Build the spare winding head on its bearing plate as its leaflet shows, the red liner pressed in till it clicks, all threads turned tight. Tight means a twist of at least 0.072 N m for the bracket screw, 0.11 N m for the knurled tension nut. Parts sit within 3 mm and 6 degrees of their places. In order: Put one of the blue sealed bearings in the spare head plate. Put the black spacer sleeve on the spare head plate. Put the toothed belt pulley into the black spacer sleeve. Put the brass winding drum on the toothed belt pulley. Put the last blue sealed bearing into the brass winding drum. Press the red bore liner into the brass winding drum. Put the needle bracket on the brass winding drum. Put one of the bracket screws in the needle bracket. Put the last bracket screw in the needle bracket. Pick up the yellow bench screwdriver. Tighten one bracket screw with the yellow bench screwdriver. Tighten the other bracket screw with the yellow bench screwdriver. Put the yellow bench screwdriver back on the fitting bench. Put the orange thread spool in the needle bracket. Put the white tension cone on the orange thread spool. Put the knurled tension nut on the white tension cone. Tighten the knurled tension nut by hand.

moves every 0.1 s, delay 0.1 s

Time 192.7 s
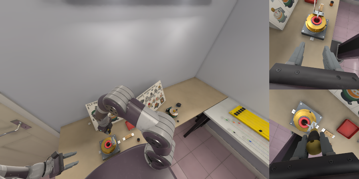C544 R450674320500600500533500595032e487560300 L402685281555572542556506417050e391578250

R501496498501455500500
R501499497500445500500
R501499497500442500500
R501499497500441500500
R502499497500441500500
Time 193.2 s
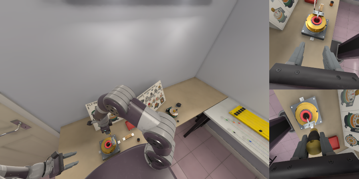C544 R450672319500600500450500586032e487559299 L402685281555572542556506417050e391578250

R503500497500441500500
R503500497501441500500
R503499498501441500500
R504499498500441500500
R504499499500441500500
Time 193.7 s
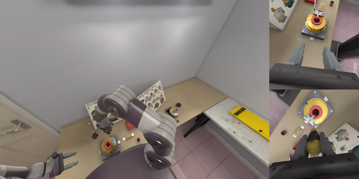C544 R451673318500600500400500497032e487559299 L402685281555572542556506417050e391578250

R504499500501441500500
R504499500501441500500
R504500500501441500500
R504500501501441499500
R504500502501441499500
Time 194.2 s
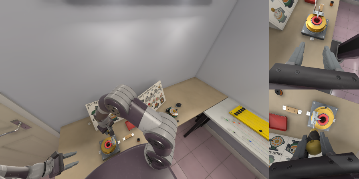C544 R452673318500600500456500410032e488558299 L402685281555572542556506417050e391578250

R503499502501441500500
R502499502501441500500
R501499502501441500500
R501499502501441500500
R501499502501441500500
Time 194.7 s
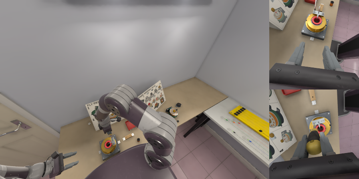C544 R453673319500600500558500418032e488559299 L402685281555572542556506417050e391578250

R500500502501444500500
R500501501500465500500
R501502500500487500500
R502503500
R502503500
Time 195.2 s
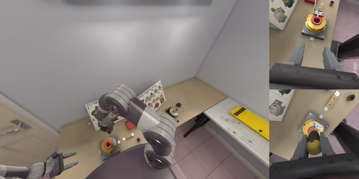C544 R452674320500600500595500469032e487559300 L402685281555572542556506417050e391578250

R501504499
R501504499500504500500
R502505499500524501500
R503505498499546501500
R503505497499557501500
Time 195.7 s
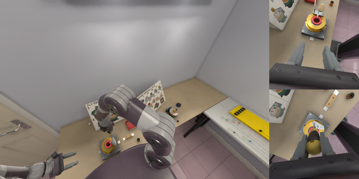C544 R452674320499600501586501449032e487559300 L402685281555572542556506417050e391578250

R503503497499559500500
R502503497498560500500
R502503497498560500500
R501503497498560501500
R501503497498560501500
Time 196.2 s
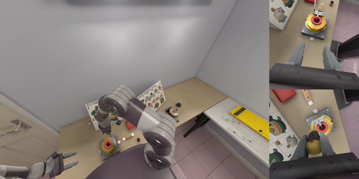C544 R452674319500600501496501400032e487559299 L402685281555572542556506417050e391578250

R500503497498560501500
R499503497499560501500
R499503498498560501500
R499503499498560501500
R499503500498560501500
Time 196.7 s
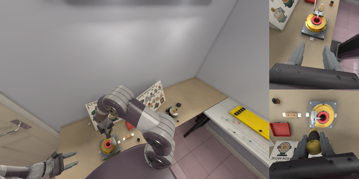C544 R451674318501600501410501456032e486559299 L402685281555572542556506417050e391578250

R499503500499560501500
R499503500499560501500
R499503501499560501500
R500503502499560502500
R501503502500560502500
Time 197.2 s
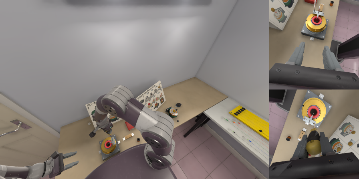C544 R450674319501600500419501558032e485560300 L402685281555572542556506417050e391578250

R501504502500560501500
R501504502500560501500
R502504502500560501500
R503504502500556501500
R503503502500537501500
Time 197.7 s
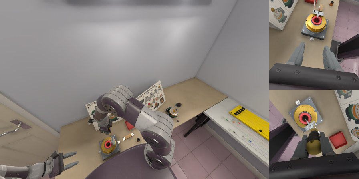C544 R450675320500600500512500599032e485560301 L402685281555572542556506417050e391578250

R502503501500515500500
hold
hold
R502497500
R502492500500495501500
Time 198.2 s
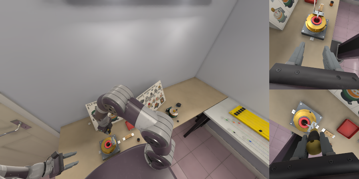C544 R450674320500600500534500594032e486560301 L402685281555572542556506417050e391578250

R501491499500475500500
R501496497501455500500
R500499496501444500500
R500499496501442500500
R501499496500442500500e502502497 Le499500500
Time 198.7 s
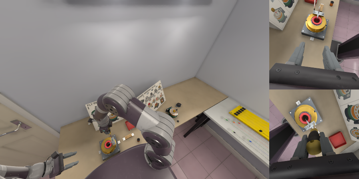C544 R450672319500600500469500595032e486559299 L402685281555572542556506417050e391578250

R503500497500442500500
R503499497500441500500
R504499497501440500500
R504500497501440500500
R504500498501441499500
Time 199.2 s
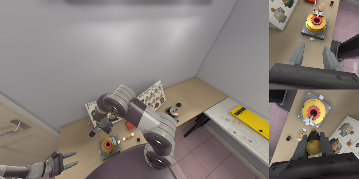C544 R451672318499600500402499518032e487558298 L402684281555572542556506417050e391577250

R504499499501442499500
R505499500500441500500
R505499501500441500500
R505500501501441500500
R504500501501441500500
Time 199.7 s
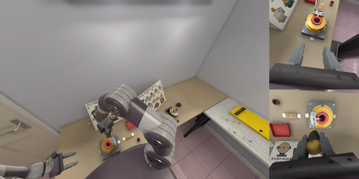C544 R452672318500600500437500422032e488558298 L402684281555572542556506417050e391577250

R503499502501441500500
R502499503501440500500
R502499503501441500500
R502499503501441500500
R501499503501441500500
